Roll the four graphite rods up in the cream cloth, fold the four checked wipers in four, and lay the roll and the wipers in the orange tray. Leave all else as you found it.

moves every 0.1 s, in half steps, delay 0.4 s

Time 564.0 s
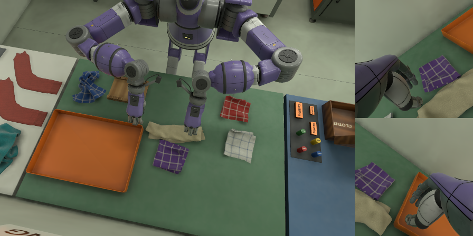C568 R454700334500600499481499402026t515526624i521567625m504568625r487568622e396659400 L506700324500600500518500598028t515474624i521432626m504433625r488432622e585639358

B483459501
B483459501
B483459501
B483459501
B482458501
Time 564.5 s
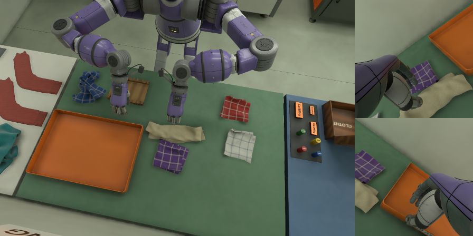C568 R438700344500600499481499402026t515526624i521567625m504568625r487568622e377659412 L490700335500600500518500598028t515474624i521432626m504433625r488432622e567639370

B482458501
B483459501
B484460501
B484460501
B484462501
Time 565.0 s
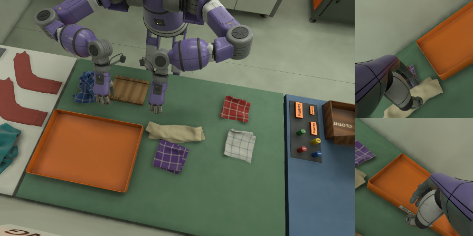C568 R419700357500600499482500402026t515526624i521567625m504568625r487568622e358659424 L471700348500600500518500598028t515474624i521432626m504433625r488432622e548639383

B484463501
B485464501
B486465500
B486466500
B487469501
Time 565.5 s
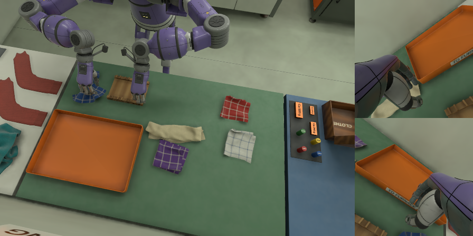C568 R401700369500600499482499402026t515526624i521567625m504568625r487568622e340659436 L452700360500600500517500599028t515474624i521432626m504433625r488432622e530639395

B488471501
B489473501
B490475500
B491477501
B492480501
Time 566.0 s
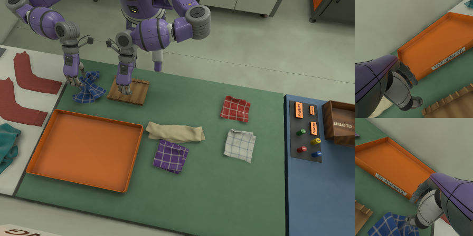C568 R385700379500600499482499402026t515526624i521567625m504568625r487568622e324659445 L437700370500600500517500599028t515474624i521432626m504433625r488432622e515639405

B492482501
B494486500
B495488500
B496491500
B497493500
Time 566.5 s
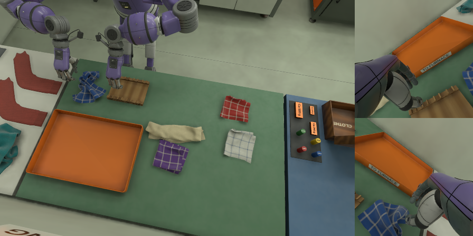C568 R374700386500600499483499402026t515526624i521567626m504568625r487568622e314659452 L426700377500600500517500599028t515474624i521432626m504433625r488432622e504639412

hold
hold
hold
hold
hold
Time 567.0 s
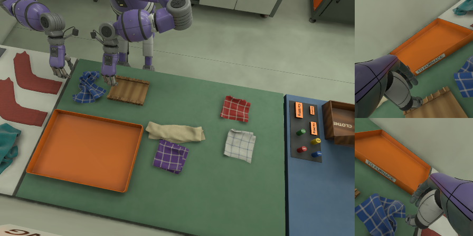C568 R370700389500600499483499402026t515526624i521567625m504568625r487568622e310659454 L421700380500600500517500599028t515474624i521432626m504433625r488432622e500639415

hold
hold
hold
R486500500500496500500 L486508502500504500500
R470502501500492500500 L469518505500508500500
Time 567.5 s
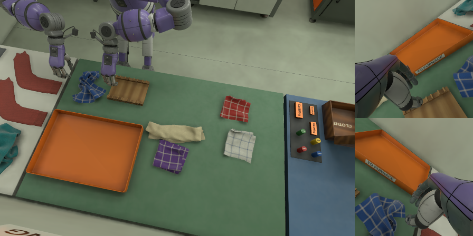C568 R370700389500600499483499402026t515526624i521567626m504568625r487568622e310659454 L422700380500600500517500599028t515474624i521432626m504433625r488432622e500639415

R453502501500488500500 L452530510500510500500
R445504498500484500500 L442538510500512500500
R446504497500482500500 L442542510500514500500
R453504497500482500500 L447544509500512500500e455520483
R463504496500484500500 L455544508500510500500e460518487
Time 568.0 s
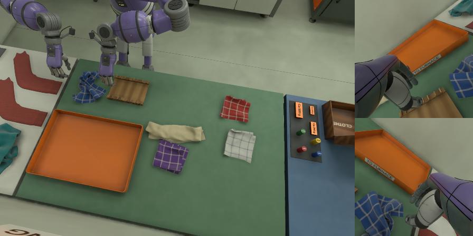C568 R364700389500600499488499401026t515526624i521567625m504568625r487568622e307659459 L416703381500600500521500598028t515474624i521432626m504433625r488432622e496641412

R470506494502484501500 L459544506499510502500
R478508490502482501500 L463546504499510502500
R481510489500482500500 L466548500500508500500
R484508489498482499500 L470548498500508500500
R487508491498484499500 L474546499500506500500
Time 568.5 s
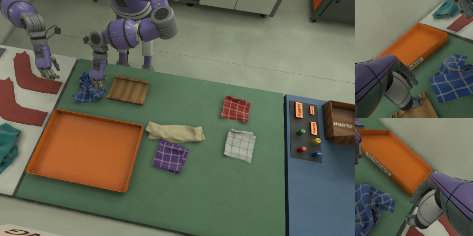C568 R353701388500600500503500400026t515526624i521567625m504568625r487568622e302658468 L403715383500600500531500595028t515474624i521432626m504433625r488432622e484647408

R493508493500488500500 L484540499499504502500e480518498
R497506493500490500500 L491536499e488514499
R499504494500492500500 L497532498e490518500
R499504494500494500500 L499530502e494522501
R498506496500496500500 L499524502
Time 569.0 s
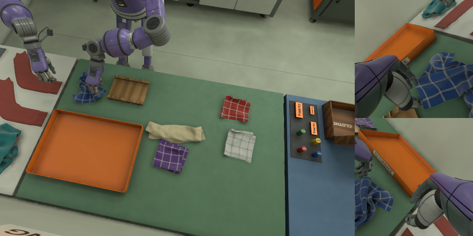C568 R349703385500600500518500402026t515526624i521567625m504568625r487568622e301659470 L395727383500600500537500593028t515474624i521432626m504433625r488432622e477654407

R500504497500496500500 L500522500
R500502497 L500516497
L500510500
L500504500
L500502500
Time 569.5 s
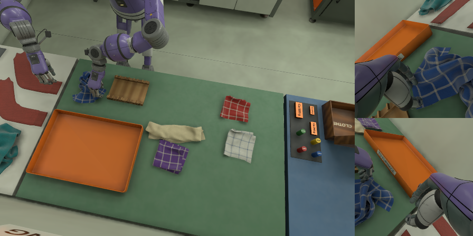C568 R349705384500600500524500403026t515526624i521567626m504568625r487568622e301659470 L395735383500600500537500593028t515474624i521432626m504433625r488432622e476659407

hold
hold
hold
hold
L500498500
hold
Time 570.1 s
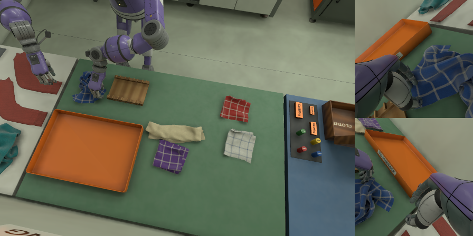C568 R349705384500600500524500403026t515526624i521567626m504568625r487568622e301659470 L395736383499600500537500593028t515474624i521432626m504433625r488432622e475660407

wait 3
L500504500
L500506500
L500508500
L500508500
L500506500
L500508500
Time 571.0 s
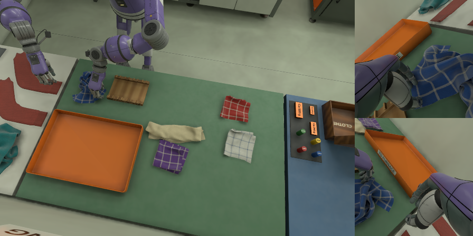C568 R349705384500600500524500403026t515526624i521567625m504568625r487568622e301659470 L395736383499600500537500593028t515474624i521432626m504433625r488432622e475660407

Lm500499500
Li500500499
Lt501499500
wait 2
Li500498500r500501500
Lt501495500i500503501m500505500r500506500
L500506500501500498500i500503501
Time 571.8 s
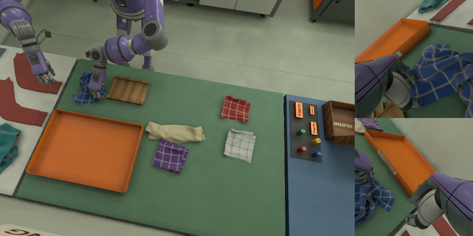C568 R349705384500600500524500403026t515526624i521567626m504568625r487568622e301659470 L395737383499600500537500593028t514475624i521432625m504432625r488432622e475661407

Li500504500m500505500r500506500
Lt500496500i500506500m500505500r500506499
Lt500496500m500505500r500506500
Lt500496500i500505500m500505500r500506500
L502508501t500496500i500506500m500505500r500505500
Lt500496500i500506500m500505500r500506500
Lt500495500i500506500m500505500r500506500
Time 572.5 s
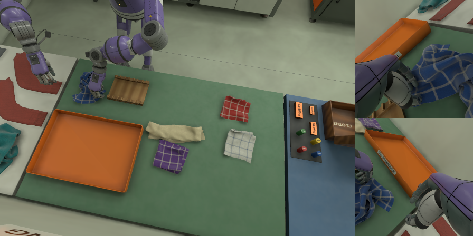C568 R349705384500600500524500403026t515526624i521567625m504568625r487568622e301659470 L394737383500600500538500593013t515468624i521439626m504441625r488443622e475661407

Lt500495500i500506500m500505500r500506500
L502506501t500495500i500506500m500505500
Lt500495500i500506499m500505500
Lt500494500m500505500
Lt500493498i500505498m500502499
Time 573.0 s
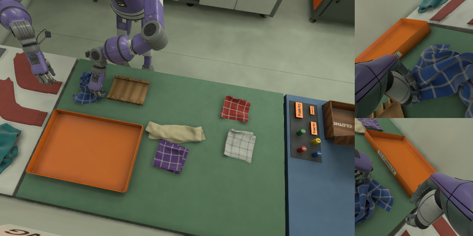C568 R349705384500600500524500403026t515526624i521567625m504568625r487568622e301659470 L394737383500600500538500593000t515462625i521447626m504448626r488452622e475661407

Lt501488496i499508497m501504498
Lt501487496i499510497
L503506500t501487496
hold
hold
hold
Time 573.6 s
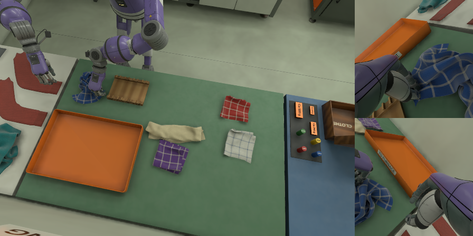C568 R349705384500600500524500403026t515526624i521567626m504568625r487568622e301659470 L394736383500600500538500593000t515462625i521449626m504450626r488453622e475661407

hold
L502508501
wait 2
L502504501
L502502501
L500496500501502498500
L500488500500504500500
L500482500500504500500
L501480498500506500500
L501478498500508500500
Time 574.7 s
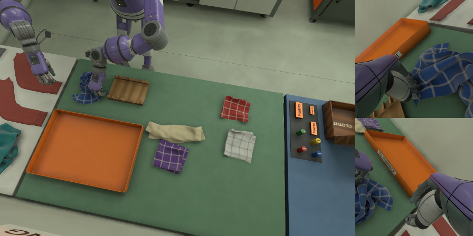C568 R349705384500600500524500403026t515526624i521567625m504568625r487568622e301659470 L395736383500600500538500593000t515462625i522450626m504450626r488453622e475660407

L500478497500510500500
L500476497500514500500
L501472496500520500500
L503468492500526500500e516468501
L502468490500532500500e520464502
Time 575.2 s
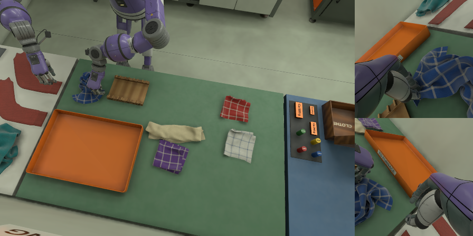C568 R349705384500600500524500403026t515526624i521567625m504568625r487568622e301659470 L395731383500600500543500590000t515462626i522450626m504450626r488453622e477657407

L504466488500536500500
L504466488502538501500
L504464488502538501500
L505470489500536500500
L504470488500534500500
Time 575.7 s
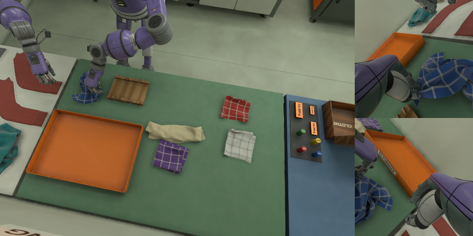C568 R349705384500600500524500403026t515526624i521567625m504568625r487568622e301659470 L395724381501600500562500579000t515462626i522450626m504450626r488453622e482650408

L504472488501534498500
L505470486500534500500e505480503
L505472489502532501500
L504476491500528500500
L503486495500522500500
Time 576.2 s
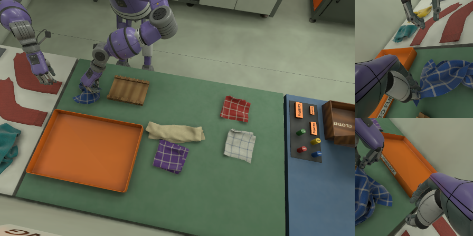C568 R349705384500600500524500403026t515526624i521567626m504568625r487568622e301659470 L396715377501600500585499552000t515462625i522450626m504451626r488453622e486643409

L502492497500512500500
hold
L500500500
hold
hold
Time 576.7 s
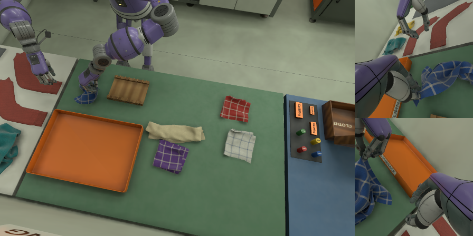C568 R349705384500600500524500403026t515526624i521567626m504568625r487568622e301659470 L397710375500600500594500533000t515462625i522450625m504451626r488453622e487643409

hold
R504504498500494500500
R509510494500488500500
R515516489500482500500
R520520485501478498500
R527528479501472498500
R530536477500468500500
